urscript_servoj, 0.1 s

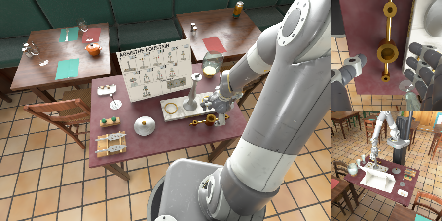R joints 4 24 4 131 -9 28 -29, 463 -3 843, 2 1 -100, 92 38 3, 79, tips 0 -52 176, 30 50 178, 0 50 178, -30 50 178. Torso joints 731. Base. Camera 6 169 1585, 50 10 -86, 19 -98 0
servoj([0.0742, 0.4102, 0.0641, 2.2814, -0.1563, 0.4967, -0.5066])
rq_move(123)
set_thumb([0.000, -0.052, 0.176])
set_index([0.030, 0.050, 0.178])
set_middle([0.000, 0.050, 0.178])
set_ring([-0.030, 0.050, 0.178])
set_torso([0.731])
set_base([0.000, 0.000, 0.0000])

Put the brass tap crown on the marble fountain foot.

servoj([0.0730, 0.4259, 0.0629, 2.2810, -0.1533, 0.4785, -0.5008])
rq_move(131)
set_thumb([0.000, -0.048, 0.176])
set_index([0.030, 0.046, 0.178])
set_middle([0.000, 0.046, 0.178])
set_ring([-0.030, 0.046, 0.178])
set_base([0.000, 0.000, -0.0001])
